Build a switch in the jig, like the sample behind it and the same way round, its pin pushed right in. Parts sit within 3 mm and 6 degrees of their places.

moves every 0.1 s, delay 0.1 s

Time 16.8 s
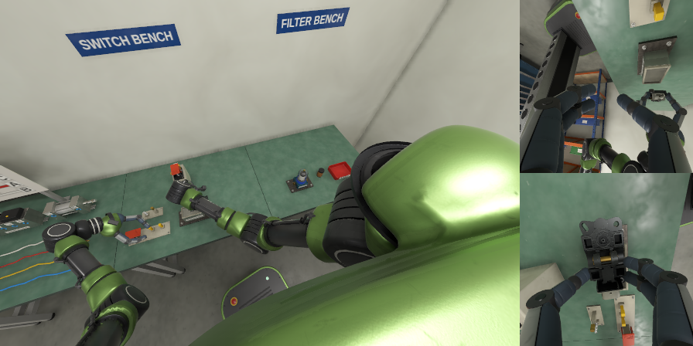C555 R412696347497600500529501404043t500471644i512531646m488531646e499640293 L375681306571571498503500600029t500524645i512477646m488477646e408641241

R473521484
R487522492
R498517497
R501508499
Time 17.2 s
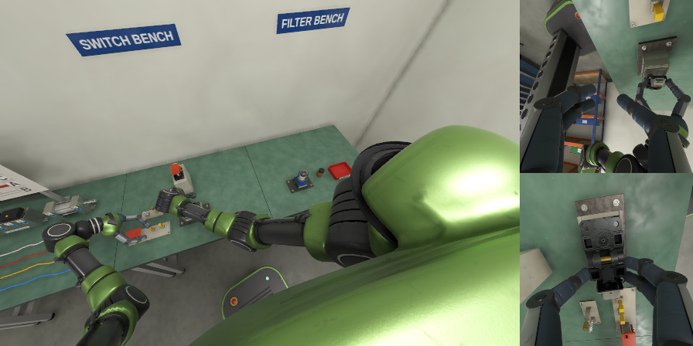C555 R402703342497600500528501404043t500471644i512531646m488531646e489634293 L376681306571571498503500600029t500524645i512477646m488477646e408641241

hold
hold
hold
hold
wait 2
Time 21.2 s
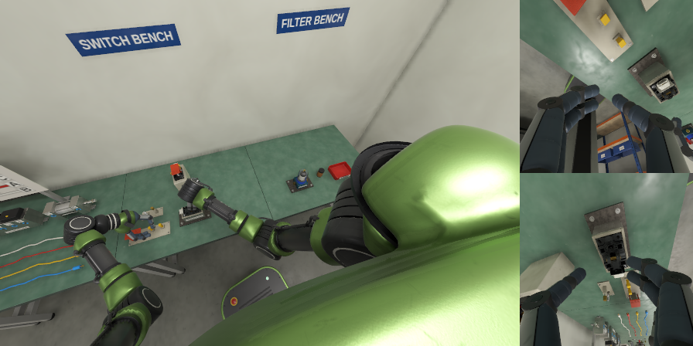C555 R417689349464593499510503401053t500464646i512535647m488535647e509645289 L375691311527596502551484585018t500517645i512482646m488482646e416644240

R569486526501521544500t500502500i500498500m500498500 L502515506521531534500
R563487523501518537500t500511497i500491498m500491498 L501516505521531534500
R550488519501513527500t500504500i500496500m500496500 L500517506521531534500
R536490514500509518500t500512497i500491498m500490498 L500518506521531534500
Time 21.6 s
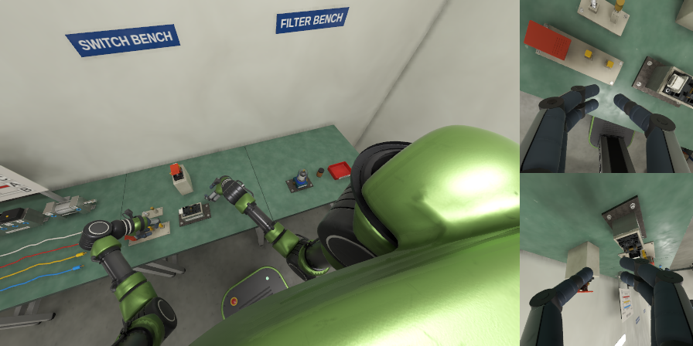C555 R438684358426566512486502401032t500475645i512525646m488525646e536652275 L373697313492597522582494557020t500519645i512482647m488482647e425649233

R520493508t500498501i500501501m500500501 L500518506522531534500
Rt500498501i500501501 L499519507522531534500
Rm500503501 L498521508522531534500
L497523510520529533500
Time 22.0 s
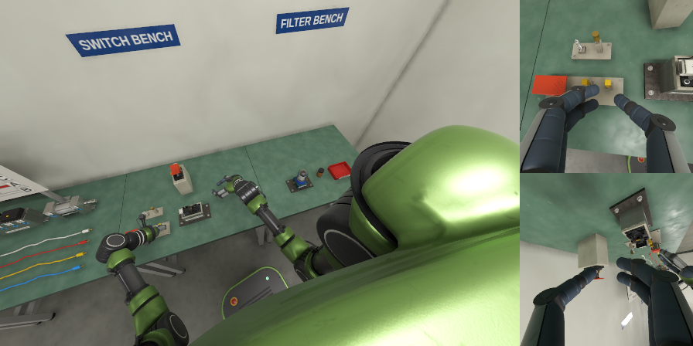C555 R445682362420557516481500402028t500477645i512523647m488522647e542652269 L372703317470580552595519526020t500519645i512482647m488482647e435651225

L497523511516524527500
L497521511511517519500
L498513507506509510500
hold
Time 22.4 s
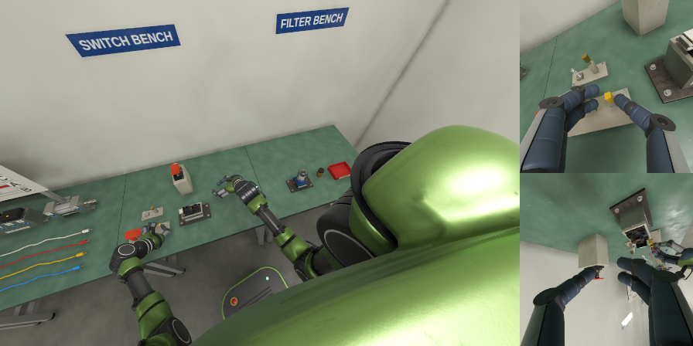C555 R445682362420557516480500402029t500476645i512523647m488523647e542652269 L371710321466559573590544507020t500519645i512482647m488482647e438652222

hold
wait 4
R500500499
hold
hold
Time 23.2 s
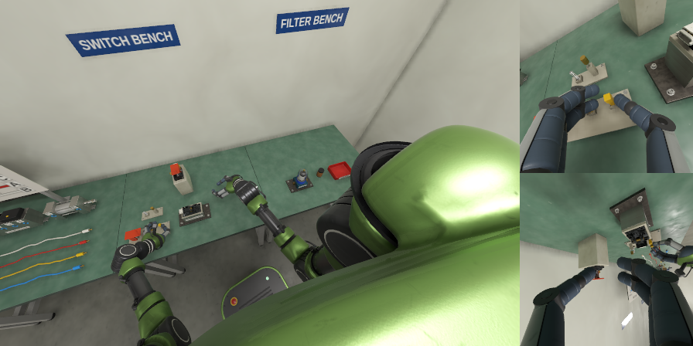C555 R445682362420557516480500402030t500476645i512523647m488523647e542652269 L371711322466557574589545506020t500519645i512482647m488482647e437652223

hold
L500504504500501501500
L499509508
L499513510
L498513510
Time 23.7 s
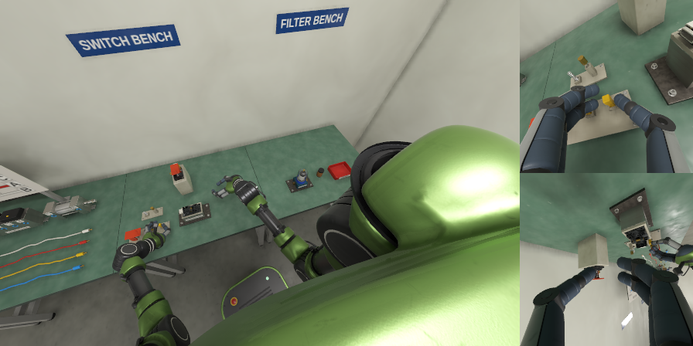C555 R444682362420557516480500402030t500476645i512523647m488523647e542652269 L371713323466557575589546506020t500519645i512482647m488482647e436652224

L499509506
hold
hold
Lt500496500i500504500m500504500
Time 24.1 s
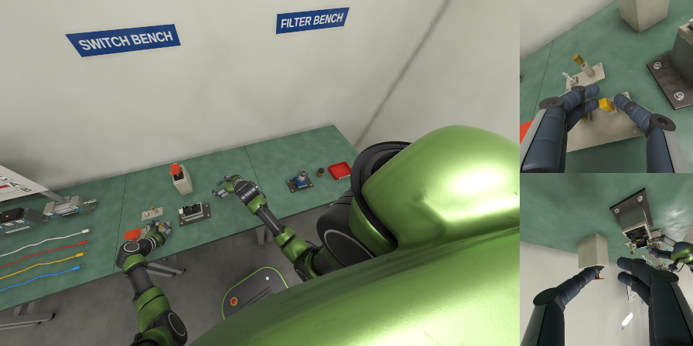C555 R444682361420557516480500402030t500476645i512523647m488523647e542652269 L370716325466557575589546506020t500519645i512482647m488482647e434651226

Lt500495500i500505500m500505500
Li500505500m500505500
Lt500495500i500505500m500505500
Lt500495500i500505500m500505500
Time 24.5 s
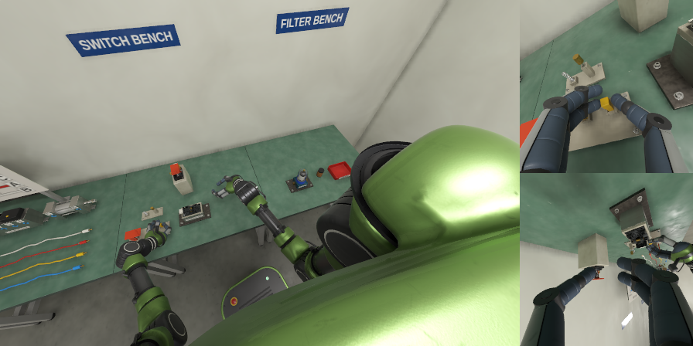C555 R444682361420557516480500402030t500476645i512523647m488523647e542652269 L370716325466557575589546506011t500515645i512487647m488487647e434651226

Lt500495500i500505500m500505500
Lt500501500i500505500m500501500
Lt500501500i500505500
Lt500496499i500501499m500504498
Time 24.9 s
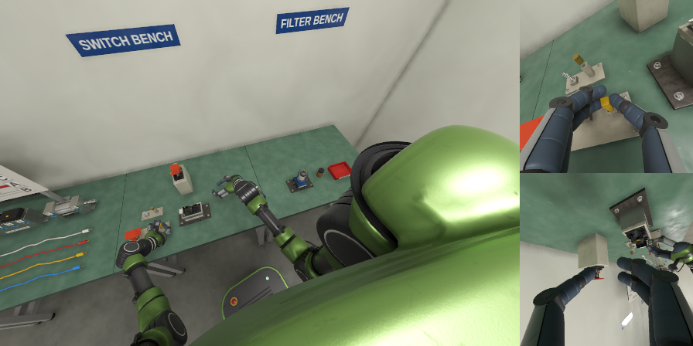C555 R444682361420557516480500402030t500476645i512523647m488523647e542652269 L370716325466557575589546506006t500513646i512492647m488488648e434651226

Lt500492497i500502498m500506497
Lt500489496i500504497m500509497
hold
Lt500492497m500510497
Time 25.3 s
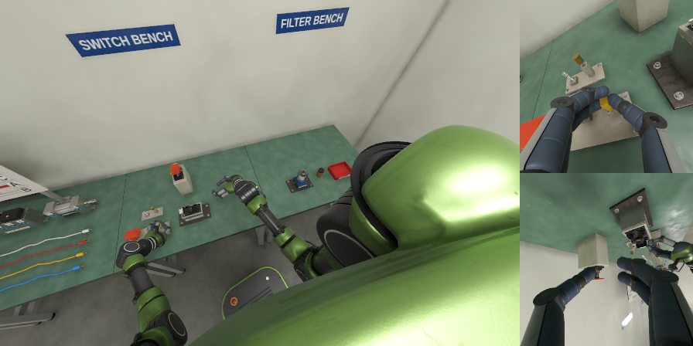C555 R444682361420557516480500402030t500476645i512523647m488523647e542652269 L370716325466557575589546506001t500510645i512496645m488488647e434651226

Lt500494498m500512496
Lm500512495
hold
hold
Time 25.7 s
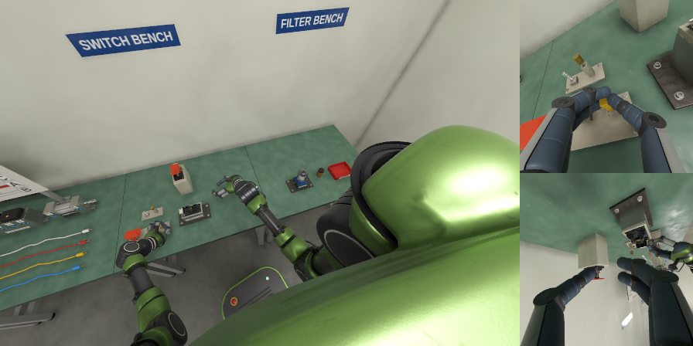C555 R444682361420557516480500402030t500476645i512523647m488523647e542652269 L370716325466557575589546506000t500509645i512497644m488488648e434651226

L501490500
L503480501
L509467506498500501500
L518459511495500502500
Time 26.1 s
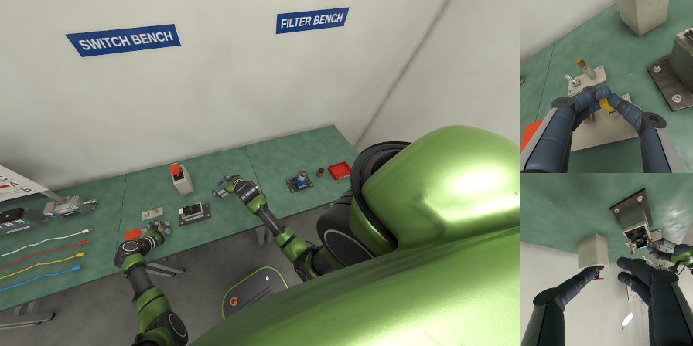C555 R445682361420557516480500402030t500476645i512523647m488523647e542652269 L370712326466557575589546506000t500510645i512497644m488488647e435651225

L529456520492499504500
L539458526489499505500
L546462531488499506500
L550467534487499506500
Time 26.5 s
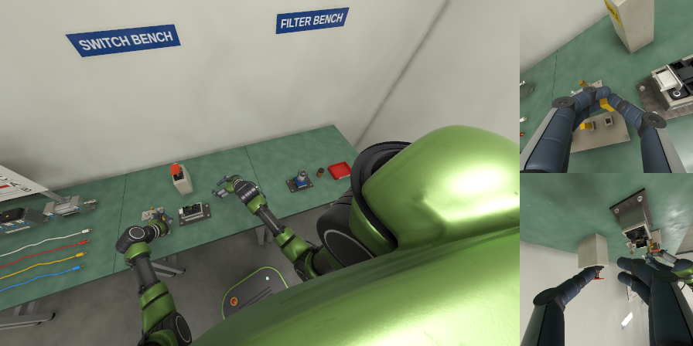C555 R444682362420557516480500402030t500476645i512523647m488523647e542652269 L380699332463563568587550501000t500510645i512497644m488488647e438652225

L552474536487499506500
L552482535488499505500
L545497530491500504500
L535511522493500503500
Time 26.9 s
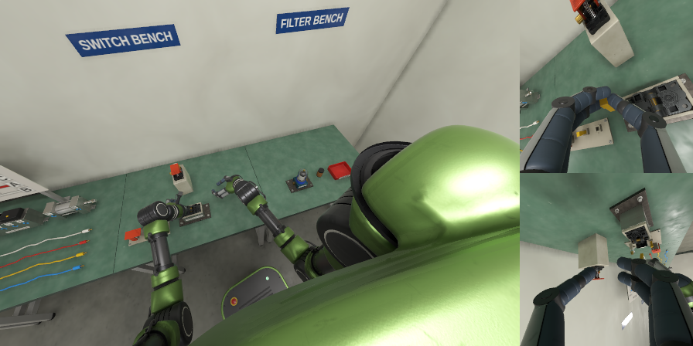C555 R444682361420557516480500402030t500476645i512523647m488523647e542652269 L396691344457569558583555495000t500510645i512497644m488488647e438651232

L521518512
L510517506
L502511501
L500505499
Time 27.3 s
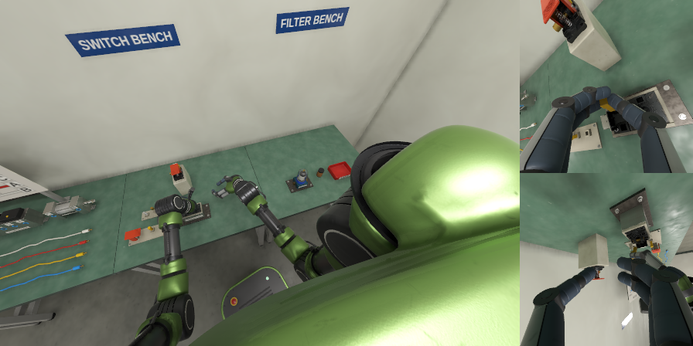C555 R444682361420557516480500402030t500476645i512523647m488523647e542652269 L403696349456571554582557492000t500510645i512497644m488488647e438650237

hold
hold
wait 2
L501501499
L500503498
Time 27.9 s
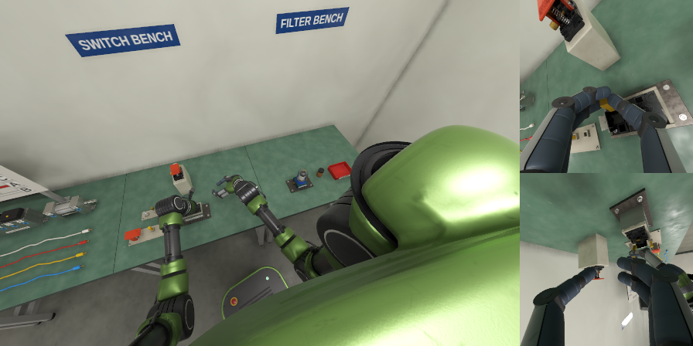C555 R444682361420557516480500402030t500476645i512523647m488523647e542652269 L403697349456571555582557492000t500510645i512497644m488488647e438650237

L501504498501501499500
L501505498
L501504499
L501503500501500499500
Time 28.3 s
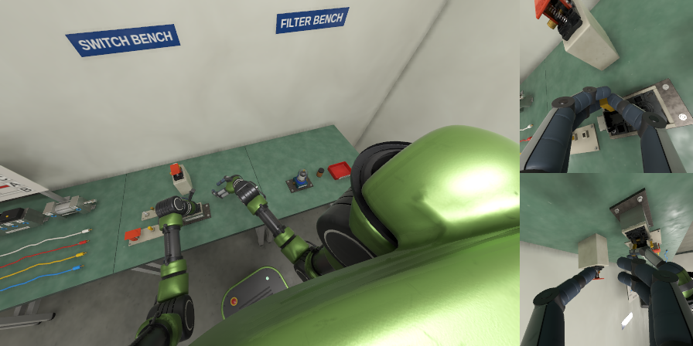C555 R444682361420557516480500402030t500476645i512523647m488523647e542652269 L403698348457571556582556492000t500510645i512497644m488488647e438650236

L500502499503500498500
L500502498506500496500
L499502495509500495500
L498501494512500494500
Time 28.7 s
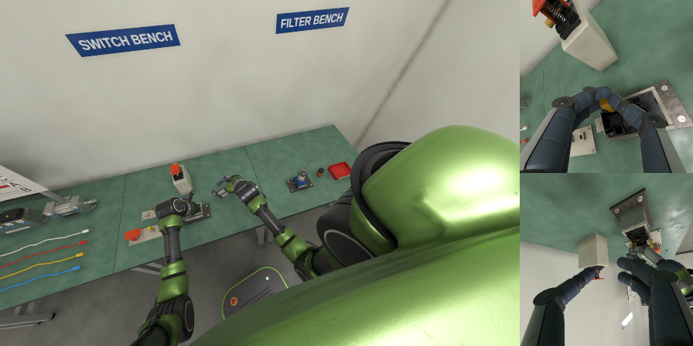C555 R444682361420557516480500402030t500476645i512523647m488523647e542652269 L404699348459570558583555493000t500510645i512497644m488488647e439650235

L497501493513500494500
L497502493514500494500
L498502494513500494500
L498503495512500494500
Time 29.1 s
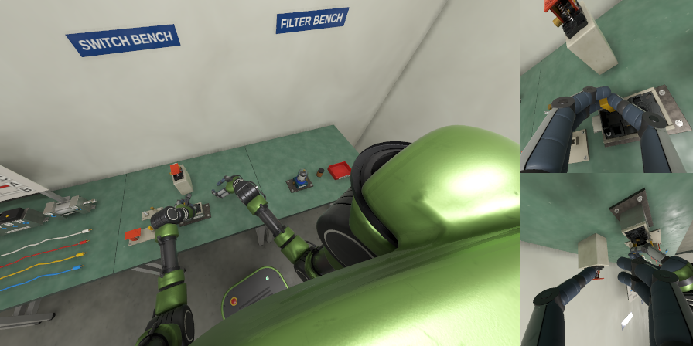C555 R444682361420557516480500402030t500476645i512523647m488523647e542652269 L403700347463565567587549500000t500510645i512497644m488488647e440651229

L498503496508500496500
L499503497506500497500
L500501498
hold
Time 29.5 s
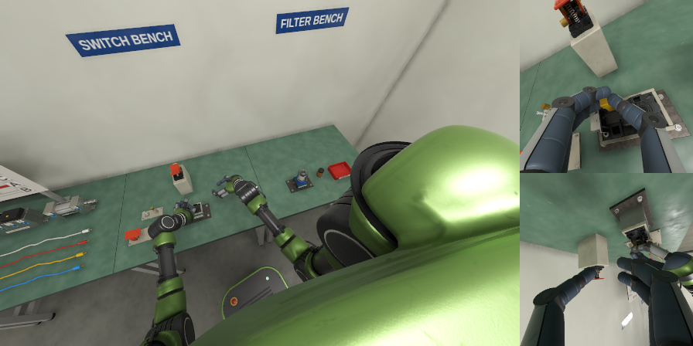C555 R444682361420557516480500402030t500476645i512523647m488523647e542652269 L402701346467559574590544506000t500510645i512497644m488488647e440652225

hold
hold
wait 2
L500500499
hold
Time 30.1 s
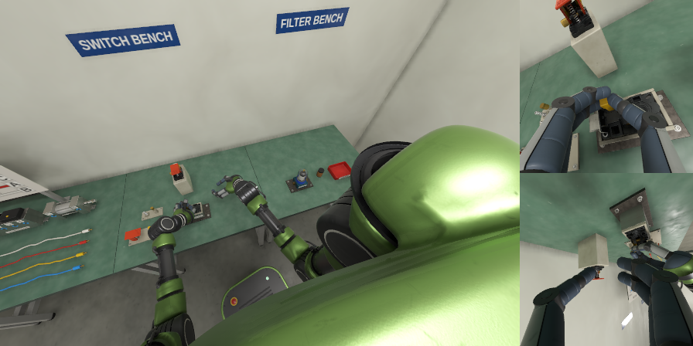C555 R444682361420557516480500402030t500476645i512523647m488523647e542652269 L402701346467558575590543506000t500510645i512497644m488488647e441652225

hold
L500499499
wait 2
Lt500497499m500506498
L500500499t500501500m500501500
Lt500502500i500498500m500499500
Lt500503500i500497500m500497500
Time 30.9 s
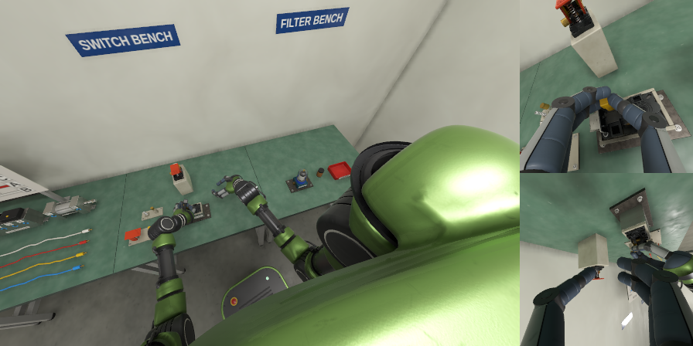C555 R444682361420557516480500402030t500476645i512523647m488523647e542652269 L402701346467558575590543506001t500510645i512497644m488487648e441652225

L501500499t500503499i500495500m500496499
Lt500503500i500495501m500496500
Lt500503500i500494501m500499500
Li500494502
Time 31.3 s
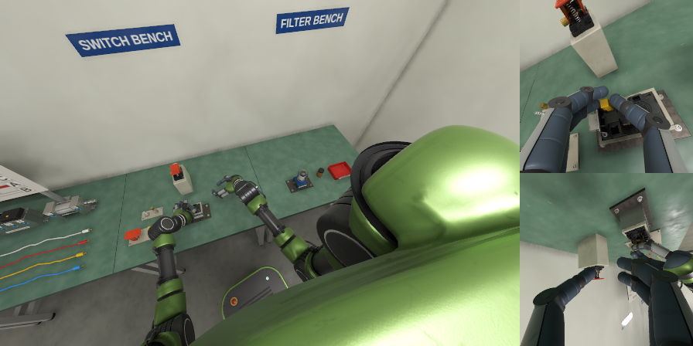C555 R444682361420557516480500402030t500476645i512523647m488523647e542652269 L402701346467558575590543506008t500514645i512493644m488484647e441652225

L501494497t500505500i500491502m500498499
L501485494t500505500m500498499
L495477485499500501500
L484473474499500503500i500497500
